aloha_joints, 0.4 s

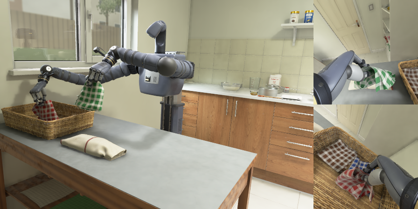R joints 57 41 -24 58 65 -81 -19, 659 -405 142, -13 15 -98, 95 31 -8, 0, tips 14 37 125, 23 49 125, 6 52 127, -10 43 56, -22 42 51. L joints 95 22 -81 103 47 -95 107, 599 22 302, 28 -23 -93, -88 -45 -15, 0, tips 14 -35 125, 25 -49 125, 6 -50 126, -10 -43 56, -22 -42 51. Torso joints 680. Base. Camera 1270 1048 463, -74 -64 -21, -66 75 4
[1.652, 0.389, -1.408, 1.791, 0.829, -1.651, 1.868, 0.00, 0.014, -0.035, 0.125, 0.025, -0.049, 0.125, 0.006, -0.050, 0.126, -0.010, -0.043, 0.056, -0.022, -0.042, 0.051, 0.993, 0.718, -0.413, 1.005, 1.139, -1.410, -0.328, 0.00, 0.014, 0.037, 0.125, 0.023, 0.049, 0.125, 0.006, 0.052, 0.127, -0.010, 0.043, 0.056, -0.022, 0.042, 0.051, 0.680, 0.000, 0.000, 0.000]

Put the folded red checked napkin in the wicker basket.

[1.652, 0.389, -1.408, 1.791, 0.829, -1.652, 1.868, 0.00, 0.020, -0.078, 0.103, 0.016, -0.029, 0.115, 0.004, -0.031, 0.114, -0.010, -0.043, 0.056, -0.022, -0.042, 0.051, 1.016, 0.692, -0.425, 0.951, 1.126, -1.390, -0.361, 0.00, 0.021, 0.080, 0.102, 0.018, 0.029, 0.115, 0.004, 0.030, 0.113, -0.010, 0.043, 0.056, -0.022, 0.042, 0.051, 0.680, 0.000, 0.000, 0.000]
